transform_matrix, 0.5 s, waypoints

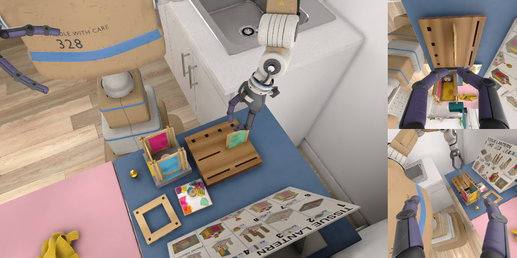R 273 -67 429, 8 82 -56, 94 -25 -23, 126, tips 0 -74 146, 0 74 147. L 386 359 168, 7 -37 -93, 98 19 0, 17, tips 0 17 146, 0 -16 146. Base. Camera 800 174 872, -51 8 -85, 22 98 -4
right matrix: 0.333 0.940 0.076 0.273 0.513 -0.248 0.822 -0.067 0.791 -0.235 -0.565 0.429; gripper: 0.126; thumb: 0.000 -0.074 0.146; index: 0.000 0.074 0.147
left matrix: -0.179 0.981 0.071 0.386 0.908 0.193 -0.371 0.359 -0.378 -0.002 -0.926 0.168; gripper: 0.017; thumb: 0.000 0.017 0.146; index: 0.000 -0.016 0.146
base: 0.000 0.000 0.000

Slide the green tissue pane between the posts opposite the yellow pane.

right matrix: 0.332 0.940 0.076 0.273 0.513 -0.247 0.822 -0.067 0.792 -0.234 -0.564 0.429
left matrix: -0.181 0.981 0.070 0.389 0.920 0.194 -0.341 0.377 -0.348 0.003 -0.937 0.153
